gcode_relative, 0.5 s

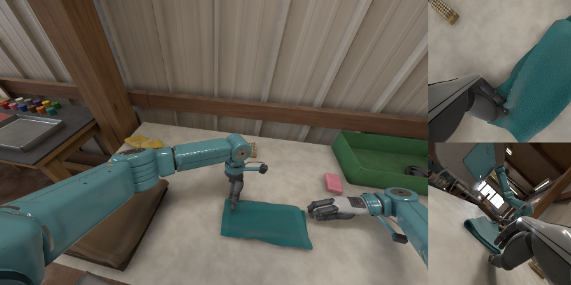R 483 -223 29, -11 55 -83, -16 81 56, 22, tips 15 28 124, 21 65 125, 4 65 125. L 435 49 26, -74 -7 -67, -66 -6 75, 0, tips 15 -36 125, 22 -49 125, 4 -49 126. Base. Head 18 42. Camera 144 26 580, 71 23 -67, 31 -95 0

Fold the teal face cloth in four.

T2 G91 G1 X-2.7 Y0.5 Z3.9 A0.0 B0.0 C0.0 S0.5
T2 M100 (thumb) -0.8 12.8 3.9
T2 M100 (index) 0.6 -15.5 4.4
T2 M100 (middle) 0.1 -11.5 1.8
